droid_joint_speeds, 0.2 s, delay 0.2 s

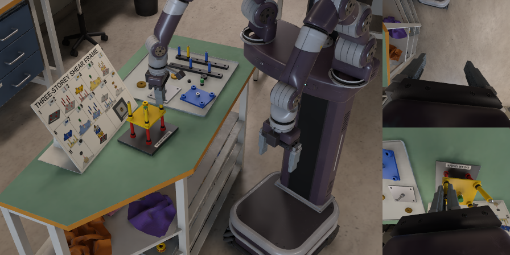R joints 22 24 45 81 0 29 38, 423 -335 941, 0 0 -100, 87 49 0, 11. L joints 4 31 8 103 0 38 -4, 461 214 1035, 0 0 -100, 0 100 0, 94. Torso joints 792. Base. Camera 1354 778 2031, -53 -55 -65, -70 71 -2

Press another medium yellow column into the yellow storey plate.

[0.01, -0.10, -0.02, 0.06, 0.00, 0.05, 0.00, 1.00, 0.01, -0.02, 0.00, 0.02, 0.00, -0.01, -0.01, 0.00, -0.001, 0.000, 0.000, 0.00]
